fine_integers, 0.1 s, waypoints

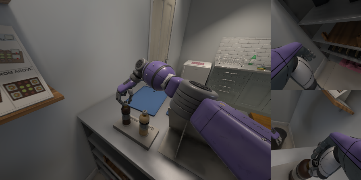R 594 2 1099, 0 0 -100, -10 100 0, 21, tips 15 27 125, 24 63 125, 7 63 126, -10 40 66. L 303 200 654, 0 -1 -100, -96 -30 0, 96, tips 15 12 123, 21 -106 124, 4 -106 125, -13 -107 122. Base. Head -6 29. Camera 130 -9 1430, 87 -9 -48, -10 -100 0
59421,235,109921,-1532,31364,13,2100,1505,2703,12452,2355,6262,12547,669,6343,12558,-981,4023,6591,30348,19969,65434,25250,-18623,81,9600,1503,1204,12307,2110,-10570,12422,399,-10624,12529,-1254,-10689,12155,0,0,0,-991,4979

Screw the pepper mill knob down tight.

59501,106,109925,-689,31393,10,377,1608,4036,12099,2255,5753,12388,570,5743,12314,-981,4023,6292,30349,19959,65435,25285,-18619,49,9600,1500,1196,12309,2112,-10563,12425,399,-10616,12531,-1257,-10692,12153,-74,0,3,-974,4964
